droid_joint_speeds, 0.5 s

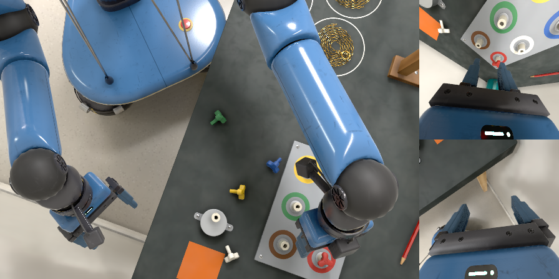R joints 3 11 107 6 -92 156, 583 -216 804, 44 8 -89, 36 -93 9, 94. L joints -6 50 59 10 -86 -2, 769 104 888, 35 -21 -91, 19 97 -16, 41. Torso joints 569. Camera 606 -24 1608, -10 6 -99, 43 90 1

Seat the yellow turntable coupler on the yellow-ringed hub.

[0.00, 0.00, 0.00, 0.00, 0.00, 0.00, 0.00, -0.06, 0.13, -0.23, 0.19, -0.53, 1.20, 0.57, 0.000]
